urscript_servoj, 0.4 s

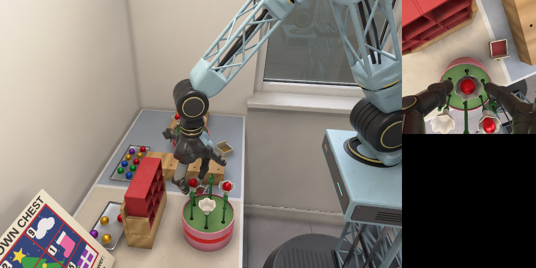R joints -15 24 3 117 -4 41 139, 598 159 181, -2 -3 -100, -47 -88 4, 54, tips 0 -40 176, 30 122 159, 0 37 178, -30 116 164. Torso joints 485. Base. Camera 473 820 786, 13 -83 -54, -99 -16 0
servoj([-0.2551, 0.4135, 0.0547, 2.0356, -0.0746, 0.7194, 2.4222])
rq_move(165)
set_thumb([0.000, -0.040, 0.176])
set_index([0.030, 0.122, 0.159])
set_middle([0.000, 0.037, 0.178])
set_ring([-0.030, 0.116, 0.164])
set_torso([0.485])
set_base([0.000, 0.000, 0.0000])

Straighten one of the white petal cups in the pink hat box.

rq_move(182)
set_thumb([0.000, -0.035, 0.176])
set_index([0.030, 0.124, 0.157])
set_middle([0.000, 0.032, 0.178])
set_ring([-0.030, 0.124, 0.157])
